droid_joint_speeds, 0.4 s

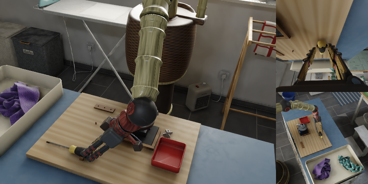R joints -18 69 19 41 -40 66 124, 796 79 69, 6 -60 -80, 99 10 0, 46. Torso joints 412. Camera 1292 459 759, -74 -33 -59, -44 90 4

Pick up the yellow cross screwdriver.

[0.05, 0.07, 0.00, -0.04, -0.02, -0.04, 0.00, 0.65, 0.000]
